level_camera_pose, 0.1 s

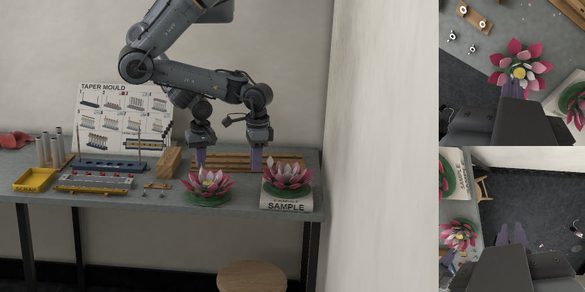R 114 656 1572, 0 100 0, 12 0 -99, 15. L -58 766 1851, 0 99 11, 95 -3 31, 4. Base. Camera 898, 0 36 93, 100 -1 0
R528664643500600500512500401015 L486692713500599511595497531004 B500500500

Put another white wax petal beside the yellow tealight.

R529664643 L486692713500599511595497531000
